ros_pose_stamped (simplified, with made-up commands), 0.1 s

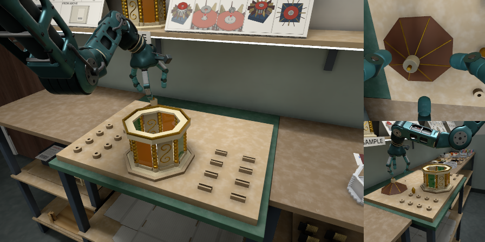R 607 -126 944, 12 -9 -99, -54 83 -14, 77, tips 0 -53 153, 38 22 153, -38 22 153. Base. Camera -156 -240 1242, 87 1 -49, 0 -100 -1
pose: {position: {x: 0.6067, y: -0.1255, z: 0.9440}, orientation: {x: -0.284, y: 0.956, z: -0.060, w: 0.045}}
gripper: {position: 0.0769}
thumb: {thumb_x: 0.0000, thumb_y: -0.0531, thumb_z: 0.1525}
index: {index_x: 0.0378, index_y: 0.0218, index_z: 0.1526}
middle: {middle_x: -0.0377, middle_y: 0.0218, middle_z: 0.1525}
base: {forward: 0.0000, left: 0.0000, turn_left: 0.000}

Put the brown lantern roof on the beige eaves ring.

pose: {position: {x: 0.6226, y: -0.1220, z: 0.9299}, orientation: {x: -0.304, y: 0.948, z: -0.067, w: 0.061}}
gripper: {position: 0.0632}
thumb: {thumb_x: 0.0000, thumb_y: -0.0420, thumb_z: 0.1525}
index: {index_x: 0.0331, index_y: 0.0193, index_z: 0.1525}
middle: {middle_x: -0.0331, middle_y: 0.0193, middle_z: 0.1525}
base: {forward: -0.0001, left: 0.0000, turn_left: 0.000}
